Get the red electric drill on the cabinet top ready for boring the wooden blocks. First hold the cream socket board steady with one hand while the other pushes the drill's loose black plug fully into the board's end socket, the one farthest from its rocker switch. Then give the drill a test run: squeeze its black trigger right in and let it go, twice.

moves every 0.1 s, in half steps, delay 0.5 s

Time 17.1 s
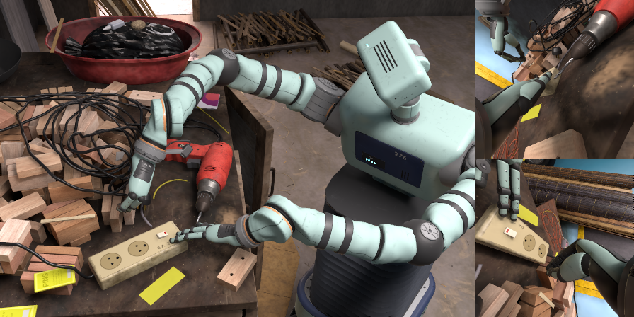C540 R448687435446584503499503400000t511539603i517543605m503541604e496655525 L493714426480598504596521482025t547413563i523379581m503371585e596689417

R504496509494500495500t500487501i503516504m498516503
R503496518489502491500t499464502i502533504m498532503 Lm501507507
R502496523485502486500t498460503i500533503m498528503 Lm501506506
R502496530481502481500t499471501i499523500m500520500
R503496535476502478500t501487499i498509498m501509498
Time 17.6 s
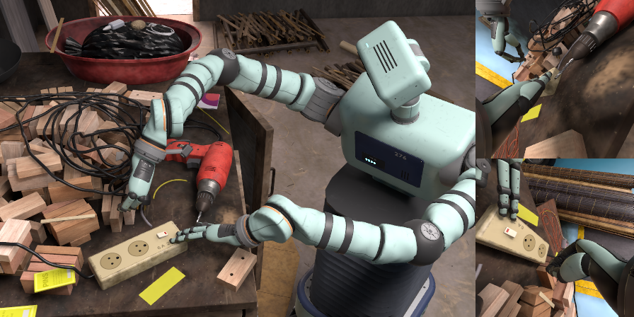C540 R448687435447585503499503400000t511541602i517540603m504541604e496655525 L493713426480598504596521482025t547413563i522380581m503371586e596689417

R504496536476502478500t501496500m501504499 Lm502507507
R504498536478502476500m501501499
R503498535478502476500t501500501
R502498536475504476500i499500500
R502498536475504476500t501501500i499499500
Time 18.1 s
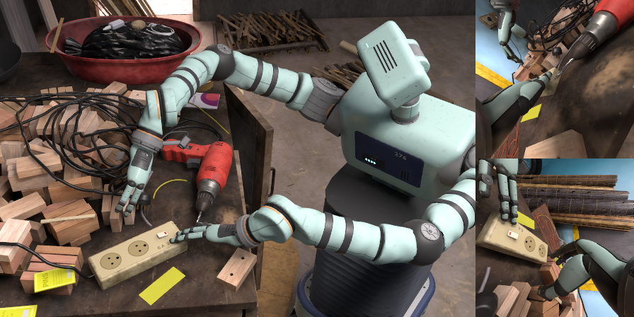C540 R449687441458590492497489401057t510504604i521575607m502573607e493657534 L493713426480598504596521482025t547413563i522380581m503371585e596689417

R503498535476502478500t501502500i499499499
R503500535476502478500
R504502536478502476500
R504506536478502476500
R503508535476502478500
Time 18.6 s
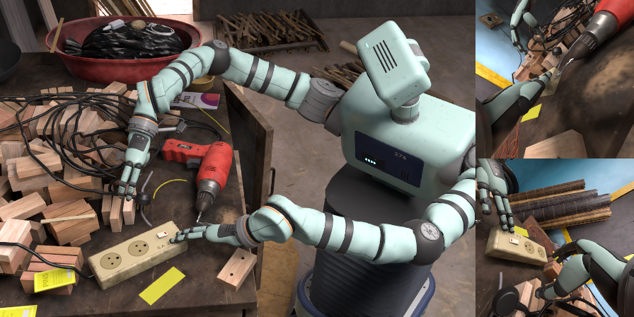C540 R449687450478593471489468406060t512502604i519576606m503575606e491662549 L493713426480598504596521482025t547413563i522380581m504371586e596689417

R503508535476502478500
R505508534476502478500
R504508526481502481500
R504504519487502485500
R503502515489500488500m500499499
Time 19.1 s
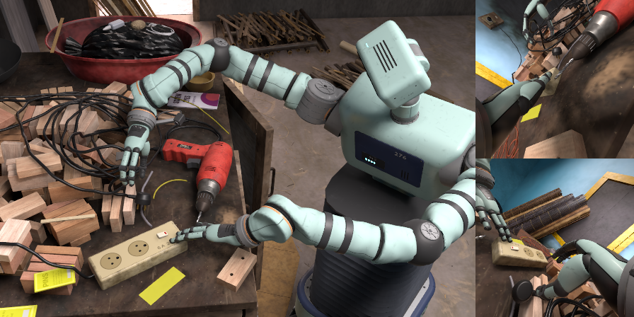C540 R450688459497587451478451415058t513504604i518575605m503575606e492668562 L493713426480598504596521482025t547413563i522380581m504371586e596689417

R502504516490500490500
R502504516490502493500
R501502512492502493500
hold
hold
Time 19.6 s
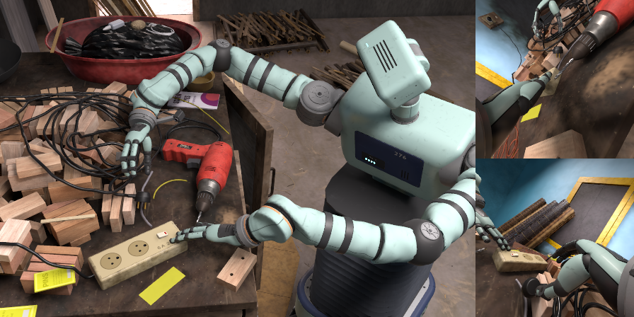C540 R451690466510576436467442426058t513504604i518575605m503575606e494673572 L493713426480598504596521482025t547413563i522380581m504371586e596689417

R504498502
hold
hold
hold
R504502499500498507500e492520493
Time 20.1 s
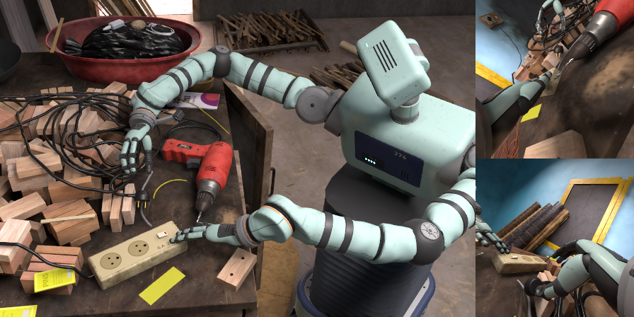C540 R451691468514572432463440429058t513504604i518575605m503574605e494680575 L493713426480598504596521482025t547413563i522380581m504371586e596689417

R506508498501496512500
R505518496503492518500
R507524492506490525500e487540485 Lm501507507
R507526490506490525500m500501501e489548485
R506526488505492521500e491546487
R505520489503494515500
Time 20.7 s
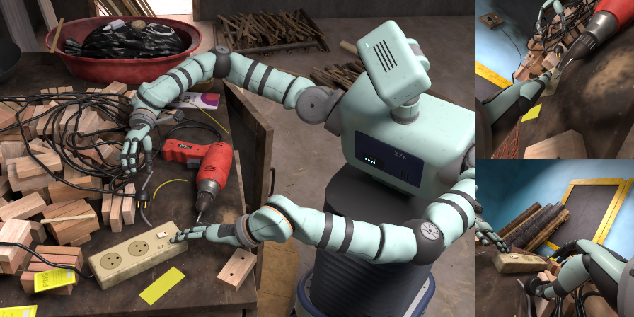C540 R451692468512572432465439429058t513504604i518575605m503574605e493681575 L493713426480598504596521482025t547413563i522380581m504371586e596689417

R505520486
R504516485
R503516488500500500500e493532480
R503512490
R501508494500500500500
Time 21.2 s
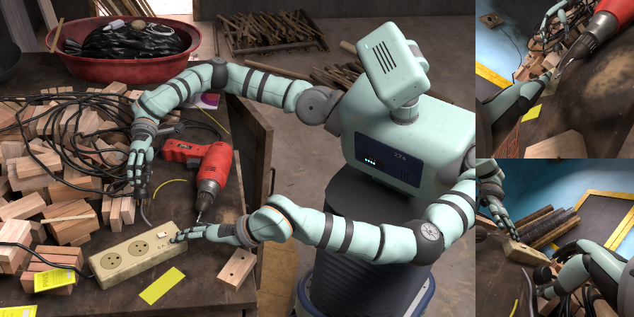C540 R451699466503577436483437424058t513504604i518575605m503575605e491689573 L493713426480598504596521482024t547413563i523380581m504372586e596690417

Rm501499499
hold
hold
Rm500498500
Rt500504500i500496500m500499500
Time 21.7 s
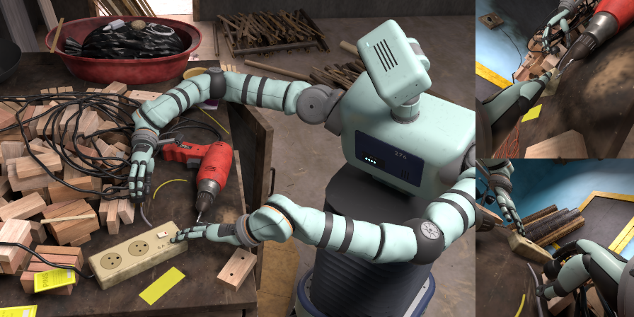C540 R452703463501577436486437424058t513504604i518575605m503576606e490695570 L493713426480598504596521482024t547413563i523380581m504372586e596689417

R499496498502498496500t500506500i500494500m500500501
R496494495505496494500i500494500
R492492493507494490500t500505500i500494500 Lm501506506
R491490491508492487500t500505500i500495500
R491492491507492490500i500495500
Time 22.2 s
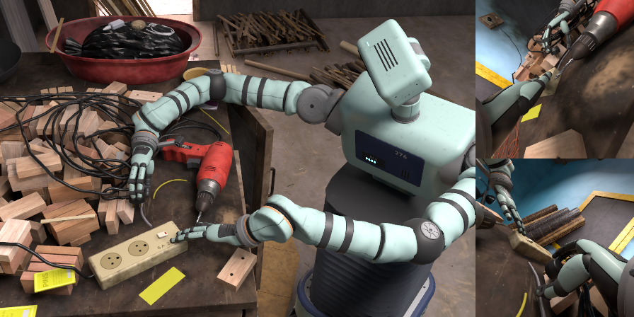C540 R452704462501577436486437424058t513504604i518575605m504575605e490696570 L493713426480598504596521482024t547413563i523380581m504371586e596689417

R494492495506494491500t500504500i500500501
R498494497t500503500i500501500
Rt500503500
R500500500t500503500
Rt500503500
